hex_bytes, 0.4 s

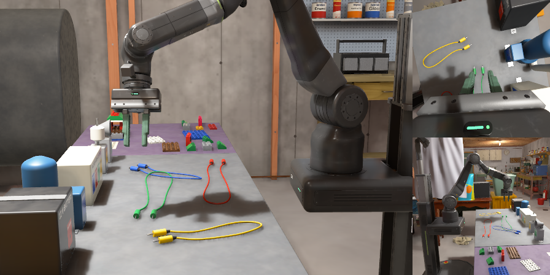R -165 247 1172, -1 93 -37, -100 0 3, 30. Base. Camera 1189, 0 20 98, 100 1 0

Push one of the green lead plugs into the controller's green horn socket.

7B57FE8A6800800800BA2800800800
